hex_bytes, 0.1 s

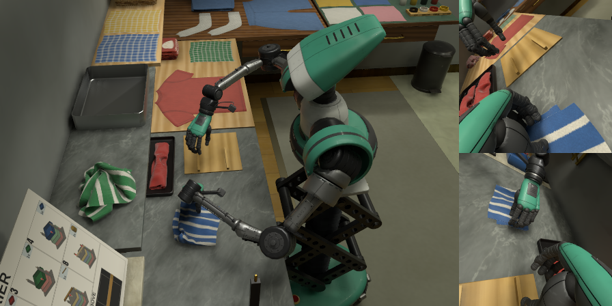R -111 1097 1274, 0 100 0, -52 0 -86, 45, tips 15 17 124, 21 77 126, 4 77 125, -13 77 122, -27 79 109. L -118 1190 1047, 0 100 2, 0 2 -100, 30, tips 15 -24 124, 21 -70 125, 4 -69 125, -13 -70 122, -28 -72 110. Base. Camera 1210, 0 66 75, 100 0 0

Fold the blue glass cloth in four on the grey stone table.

8008008008008008008918008008008008008008008008008008008008008008008027FF821800800800B11800800800800800800800800800800800800800800800800800800
